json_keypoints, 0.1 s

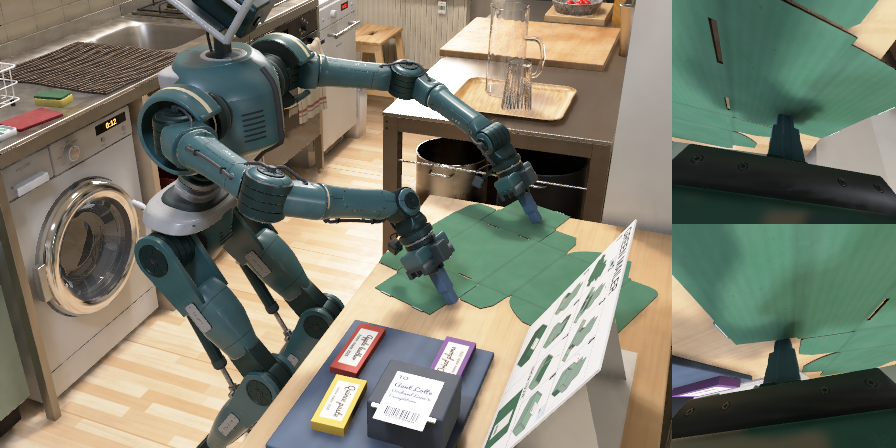R 609 -167 816, 56 -12 -82, 21 98 0, 0. L 697 224 819, 56 -12 -82, 21 98 0, 0. Base. Camera 945 -1433 1682, -37 80 -47, 91 40 -2
{"right": {"points": [542.4, -153.1, 914.1, 607.4, -177.2, 815.6, 611.5, -157.6, 815.6]}, "left": {"points": [629.3, 238.5, 916.9, 699.1, 233.4, 818.9, 694.8, 213.8, 818.9]}, "base": [0.0, 0.0, 0.000]}

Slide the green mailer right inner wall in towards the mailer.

{"right": {"points": [528.4, -161.1, 914.1, 594.0, -183.4, 815.6, 597.6, -163.7, 815.6]}, "left": {"points": [606.3, 234.3, 916.9, 676.1, 231.0, 818.9, 672.4, 211.4, 818.9]}, "base": [-0.1, 0.0, 0.000]}
